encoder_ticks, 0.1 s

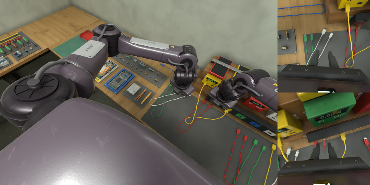R joints 84 21 -103 77 -65 -22 157, 601 -99 891, 35 -7 -93, -21 -98 -1, 25. L joints 75 32 -88 99 -73 -30 140, 522 80 916, 34 -6 -94, -19 -98 0, 29. Torso joints 778. Base. Camera 110 43 1473, 40 33 -85, 63 -78 0
3001,2288,875,2928,1306,1797,3836,25,2901,2416,1045,3172,1221,1711,3639,29,778,0,0,2048

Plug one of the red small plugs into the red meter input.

2973,2279,866,2897,1335,1797,3810,25,2901,2416,1045,3172,1221,1711,3639,29,778,0,0,2048
